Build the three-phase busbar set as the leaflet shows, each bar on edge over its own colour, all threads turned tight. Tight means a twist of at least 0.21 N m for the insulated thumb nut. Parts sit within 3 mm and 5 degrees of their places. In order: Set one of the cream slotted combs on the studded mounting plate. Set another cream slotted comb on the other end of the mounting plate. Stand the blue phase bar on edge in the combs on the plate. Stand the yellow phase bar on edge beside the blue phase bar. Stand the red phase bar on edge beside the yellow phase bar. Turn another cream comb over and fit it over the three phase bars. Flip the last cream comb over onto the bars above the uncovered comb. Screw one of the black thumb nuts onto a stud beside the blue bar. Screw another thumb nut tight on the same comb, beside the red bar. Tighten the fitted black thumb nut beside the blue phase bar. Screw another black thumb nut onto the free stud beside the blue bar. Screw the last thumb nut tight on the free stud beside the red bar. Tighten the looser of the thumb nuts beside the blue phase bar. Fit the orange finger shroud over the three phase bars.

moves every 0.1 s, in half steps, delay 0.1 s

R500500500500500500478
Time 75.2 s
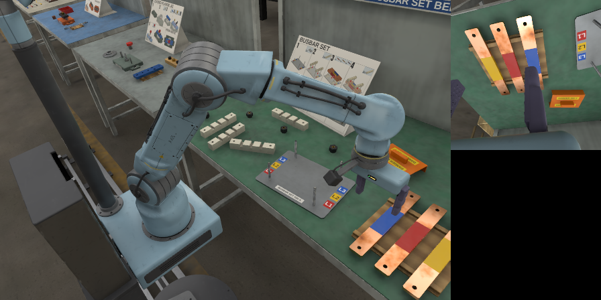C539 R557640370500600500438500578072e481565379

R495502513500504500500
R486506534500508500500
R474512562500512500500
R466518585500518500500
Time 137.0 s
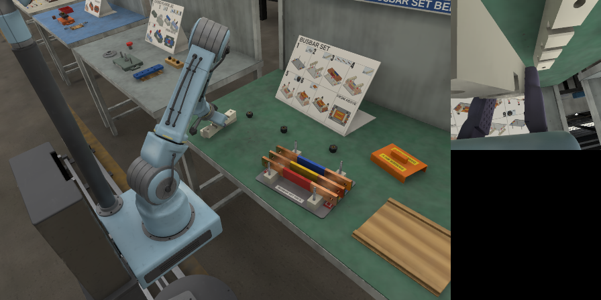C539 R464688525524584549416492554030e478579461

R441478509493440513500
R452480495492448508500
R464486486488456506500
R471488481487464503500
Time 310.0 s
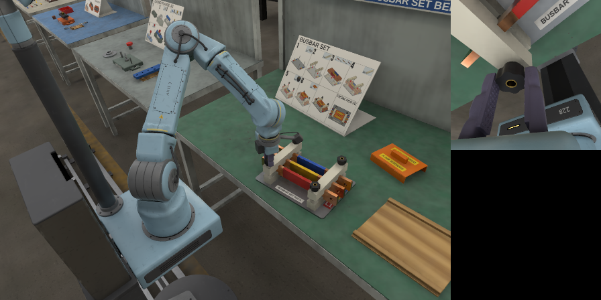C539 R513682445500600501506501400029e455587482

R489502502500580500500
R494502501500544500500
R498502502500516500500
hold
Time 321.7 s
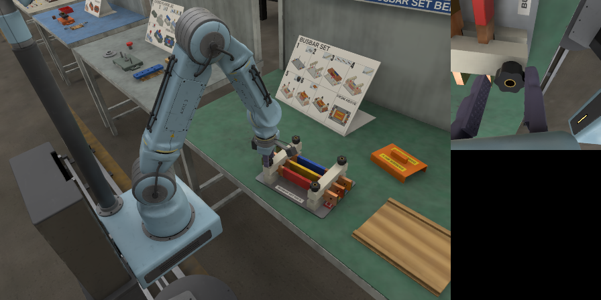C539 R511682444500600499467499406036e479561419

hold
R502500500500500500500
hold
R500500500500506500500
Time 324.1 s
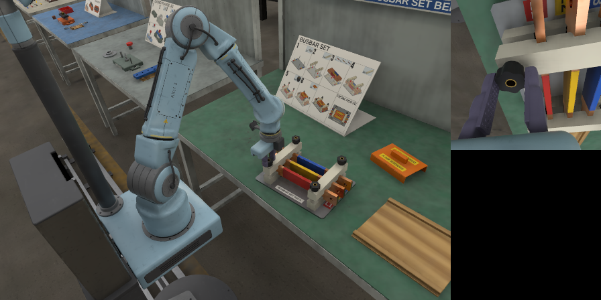C539 R516682450500600500584500554029e464569458

R501500488500616500500e487526546
R497500487500620500500e487530550
R494500488500618500500e484534552
R492502490500616500500e482538553
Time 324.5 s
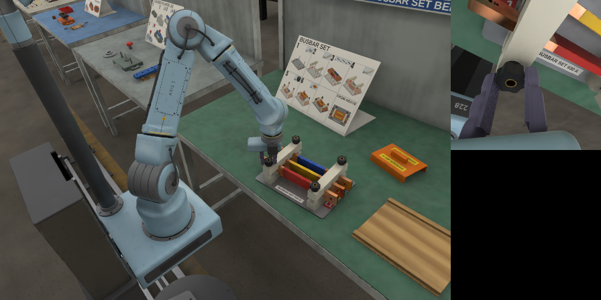C539 R516682447500600500595500469029e461575468

R490502491500616500500e482542553
R489502493500618500500e481546555
R486502497500618500500e479550557
R486502499500614500500e479554555
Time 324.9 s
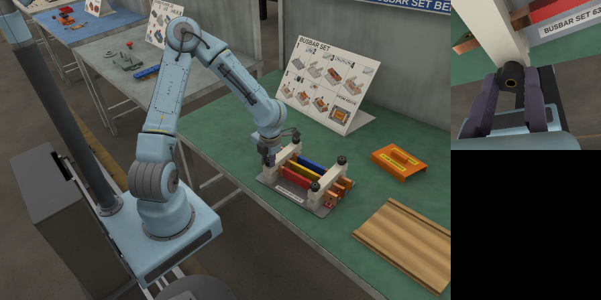C539 R514682445500600500547500412029e458582477

R487502501500600500500
R491500502500580500500
R496500501500544500500
R498500502500516500500
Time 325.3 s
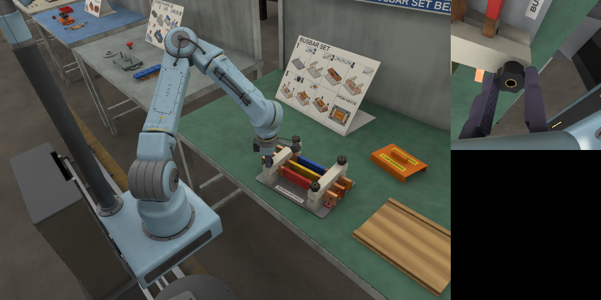C539 R511682445500600501472501404029e453593487

R500500500
hold
R500500500500500500511
hold
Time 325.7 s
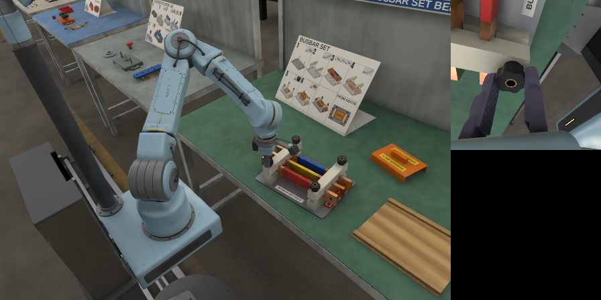C539 R511682445500600501469501405029e453593487

hold
R500502500
R500502500500494500500
R505502497500468500500
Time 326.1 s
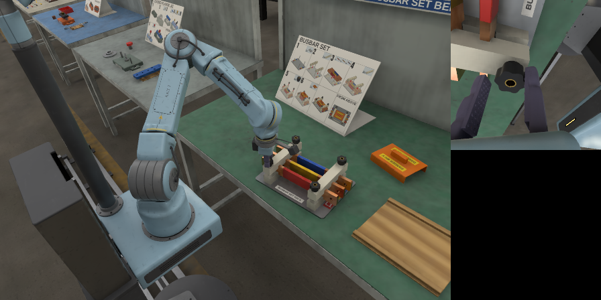C539 R511682445500600501468501405040e453593487

R508502494500440500500
R513500495500416500500
R515500499500398502500
R516500504500390502500
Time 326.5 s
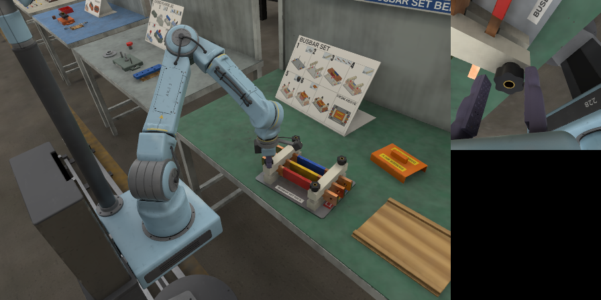C539 R513682444501600501507501400040e456587482

R515500507500390500500
R512500509500390500500
R509500512500390500500
R507500514500392500500
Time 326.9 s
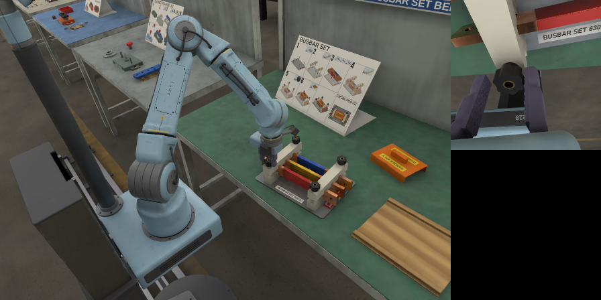C539 R516682446500600500578500437040e460578471

R503498515500394500500
R500498516500394500500
R498500516500392500500
R494500515500392500500
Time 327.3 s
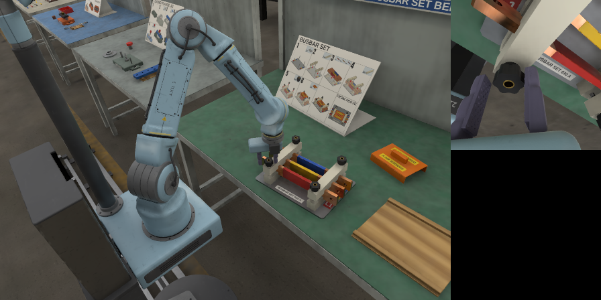C539 R517682449500600500597500523040e464569459

R493500515500392500500
R489500512500392500500
R486500509500394500500
R484500507500392500500
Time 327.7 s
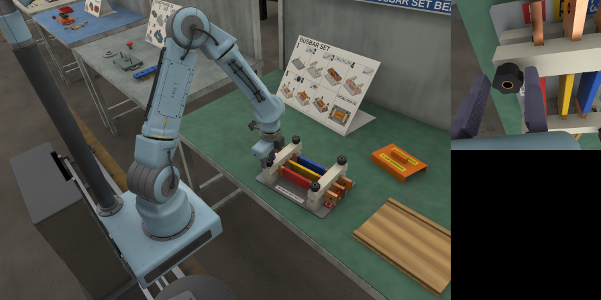C539 R515682452501600501559499581040e466566452

R485500503500394500500
R484500500498392500500
R484500496498396500500
R487498493500408500500
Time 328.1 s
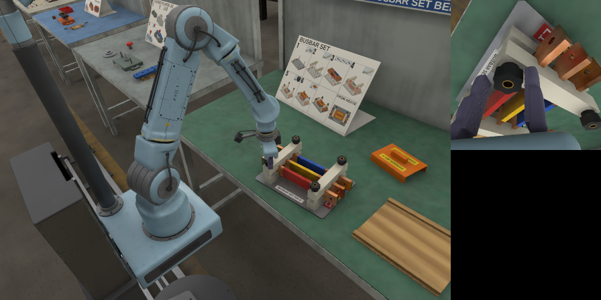C539 R511683452500600500472500596040e469562442

R494498490500428500460
R497500493500458500500
R498500498500486500500
hold
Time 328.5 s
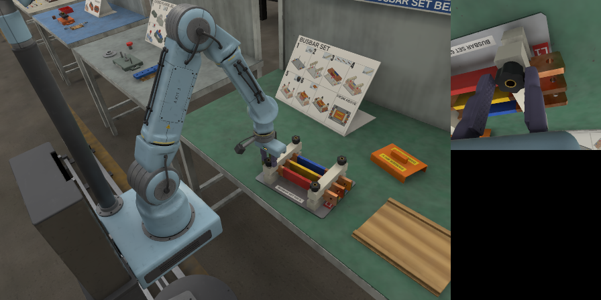C539 R510682451500600500433500574030e470561437

R500500500
hold
R500500500500506500500
R502500502500528500500e494504517
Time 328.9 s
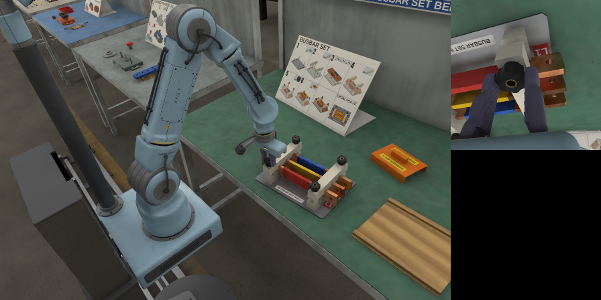C539 R510682451500600500433500574029e470561438

R505500503500556500500
R509500504500582500500
R512500503500598500500
R512500501500604500500
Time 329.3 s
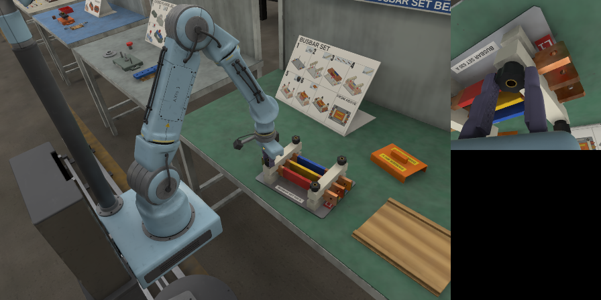C539 R512682451501600500473500596029e468563444

R513500499500606500500
R511500496500606500500
R510500494500606500500
R510500492500606500500
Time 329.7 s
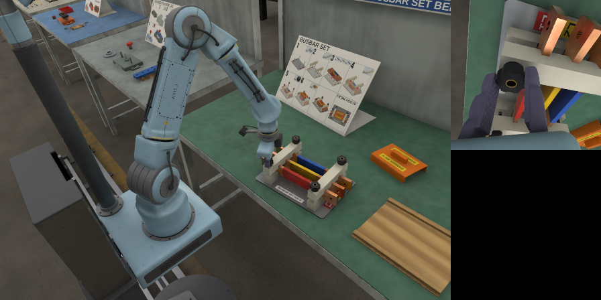C539 R514682451500600500541500591029e467565450

R509502490500606500500
R507502487500606500500
R505502487500608500500e487526546
R501502486500608500500e487528550
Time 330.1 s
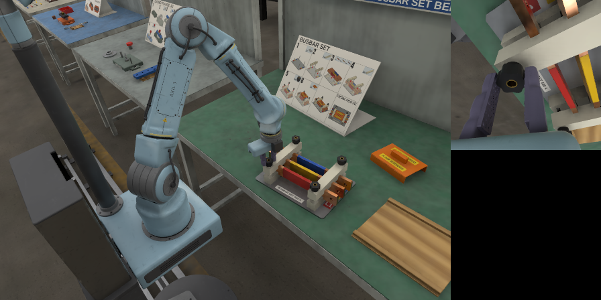C539 R516682450500600500593500537028e464569458

R499502485500608500500e487530548
R495502487500608500500e485532548
R492502488500606500500e485534548
R492502492500592500500e486532544
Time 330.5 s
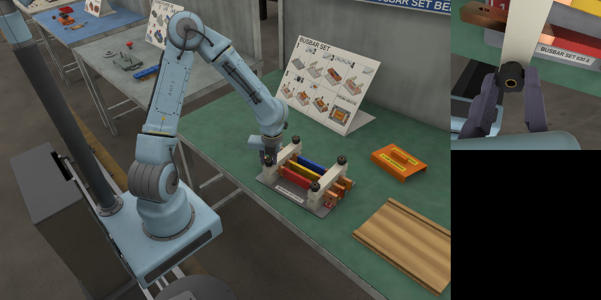C539 R516682446500600501588500452030e460577470

R492502492500574500500
R495502495500544500500
hold
hold
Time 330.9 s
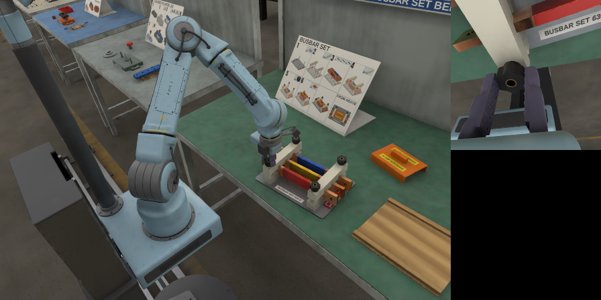C539 R515682445500600501560501420029e459580474

R496502499500522500500
R494502499500542500500
R492502498500558500500
R490502498500566502500
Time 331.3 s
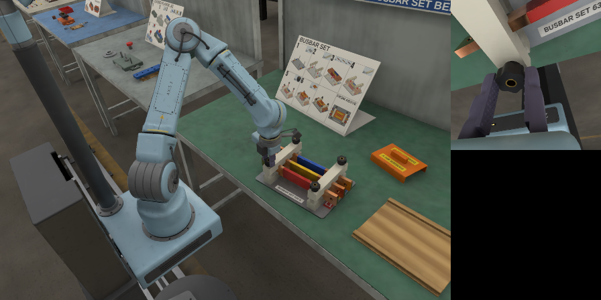C539 R514682445501600501542501409029e457583478

R492502500500562502500
R494502501500552500500
R496502501500532500500
hold
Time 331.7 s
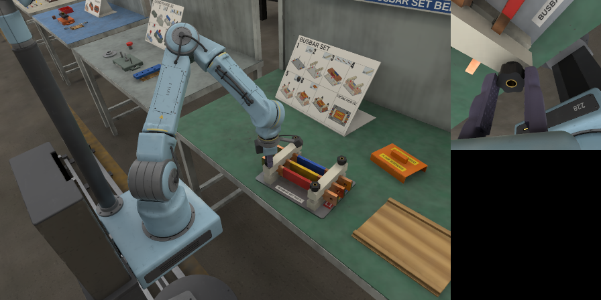C539 R513682445500600501507501400029e455587482

hold
R498502500500502500513
hold
hold
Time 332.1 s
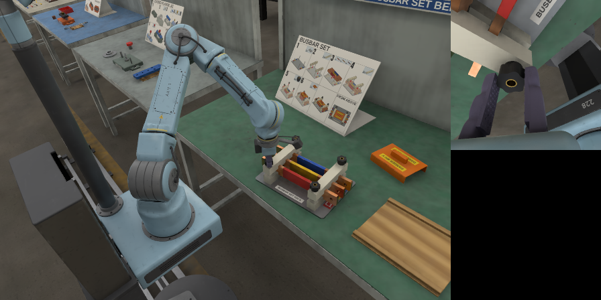C539 R512682445501600501501501400034e455588483

hold
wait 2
R500500498
R501496496
R501478496500498500500
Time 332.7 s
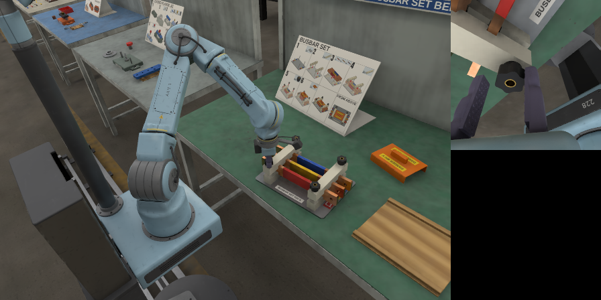C539 R512682444500600501501501400042e455588483

R502460500500492500506
R506460508500474500500
R511472515500454500500
R516486522500434500500
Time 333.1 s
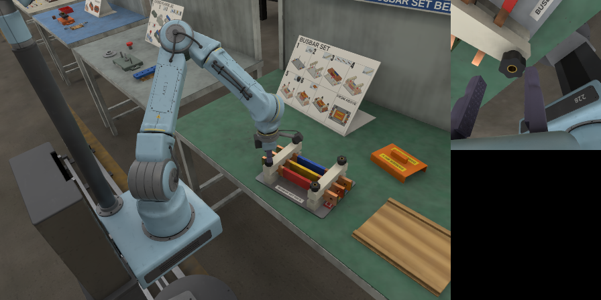C539 R513675445500600501514501401048e452581478

R520494527500418500500
R524500528500412500500
R522500528500412500500
R522498530500412500500
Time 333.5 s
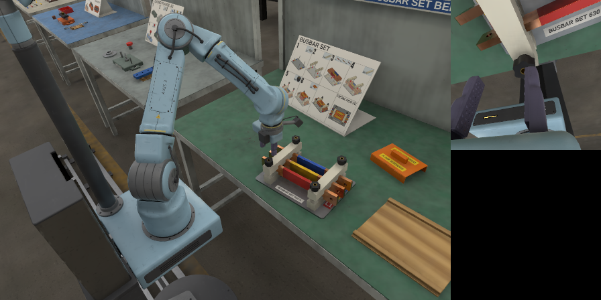C539 R518674451500600501569500427048e455575470

R522498530500412500500
R524498530500410500500
R522498528500412500500
R522498530500412500500
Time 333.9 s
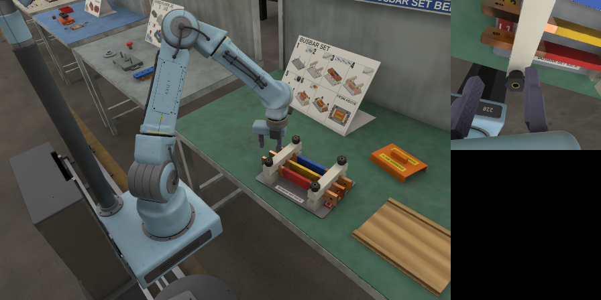C539 R522674457500600501599500485048e460571464

R522500530500412500500
R522500530500412500500
R522498530500412500500
R522498530500410500500
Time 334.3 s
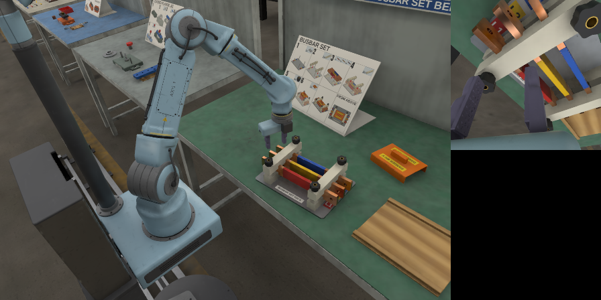C539 R527673464500600500587500549048e465570459

R522500530500410500500
R522500528500412500500
R522498528500412500500
R522498530500412500500
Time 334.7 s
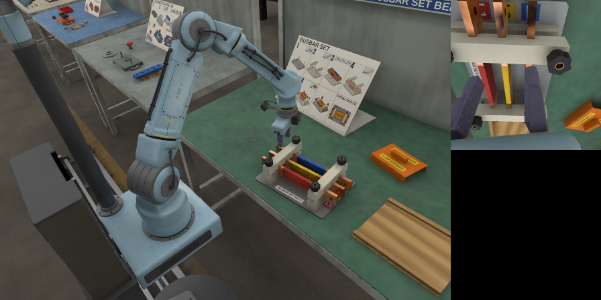C539 R532673470500600500538500593048e471571455

R522500530500414500500
R520500527500418500500
R517500522500426500500e520508492
R512508517502448500500e516510500
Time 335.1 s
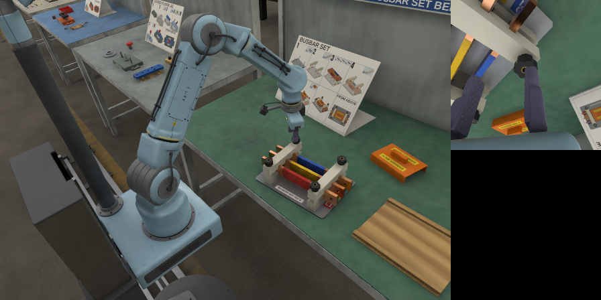C539 R536673475500600499482500598048e476572453

R508516512502468500500
R503514503500486498500
hold
R500500500500500500500
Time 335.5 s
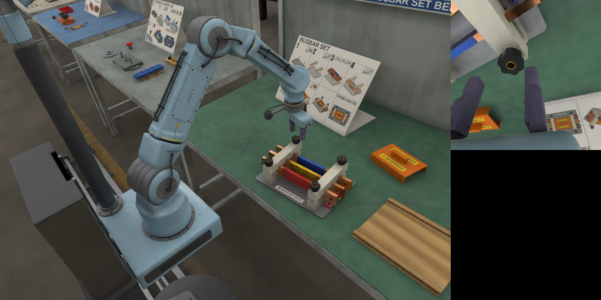C539 R538675478500600500455500590048e479574453

hold
hold
R498516502500496500500
R498532502500492500500
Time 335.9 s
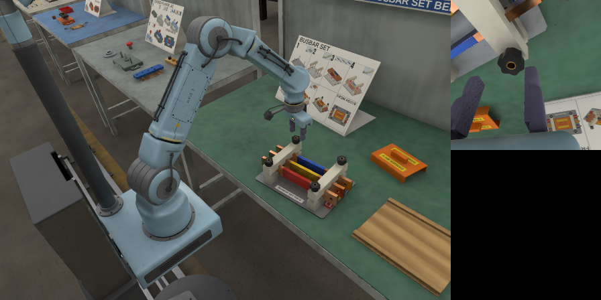C539 R538675478500600500455500589048e479574454

R498536500
R501526496
R501514496
hold
